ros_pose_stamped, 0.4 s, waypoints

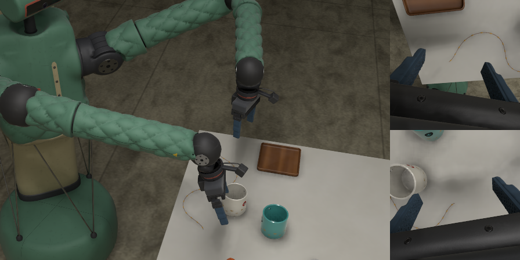R 904 336 956, 14 27 -95, 88 -47 0, 110. L 635 543 978, -1 0 -100, 57 -82 -1, 88. Camera 1862 -239 2110, -70 35 -62, 42 91 3
right_pose: {position: {x: 0.9037, y: 0.3363, z: 0.9565}, orientation: {x: -0.846, y: -0.510, z: -0.134, w: 0.080}}
right_gripper: {position: 0.1100}
left_pose: {position: {x: 0.6350, y: 0.5428, z: 0.9782}, orientation: {x: -0.954, y: -0.298, z: 0.002, w: 0.003}}
left_gripper: {position: 0.0880}

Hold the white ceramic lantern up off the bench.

right_pose: {position: {x: 0.9034, y: 0.3370, z: 0.9549}, orientation: {x: -0.845, y: -0.511, z: -0.134, w: 0.080}}
left_pose: {position: {x: 0.6661, y: 0.5175, z: 0.9433}, orientation: {x: -0.999, y: -0.039, z: -0.002, w: 0.000}}
